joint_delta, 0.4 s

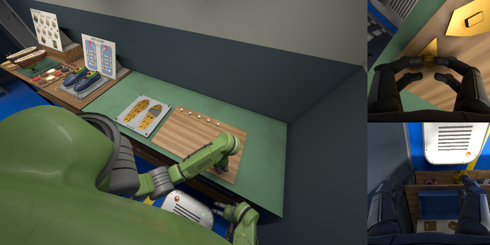R joints -5 -39 -3 126 149 102 63, 189 -188 686, 0 0 -100, 0 100 0, 126, tips 18 -74 147, 18 74 147, -18 74 147, -18 -74 147. L joints -38 -20 52 82 123 145 24, 369 -30 843, 3 -3 -100, 72 70 0, 20, tips 19 17 131, 18 -19 131, -18 -19 131, -18 19 130. Torso joints 698. Base. Head 27 54. Camera 95 32 1535, 52 26 -81, 46 -89 0

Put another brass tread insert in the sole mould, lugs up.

R500500500500500501500500i500500500m500500500r500500500 L501505478508518478516499t500501500i500503499m500508500r500492500 B500500500
